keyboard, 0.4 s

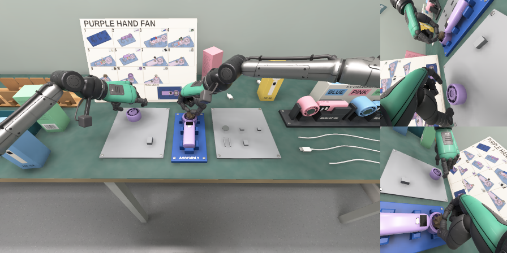R 1 401 419, -3 100 3, -85 -4 52, 0, tips 18 38 106, 19 55 108, 6 44 74, -10 40 66, -21 39 60. L -210 406 452, -8 89 45, -97 3 -25, 41, tips 15 -9 117, 15 -85 118, 7 -43 74, -10 -40 66, -22 -39 59. Base. Head 0 39. Camera 450, 0 75 66, 100 0 0

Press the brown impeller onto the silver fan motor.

R> f17 s1 index 1 1 0
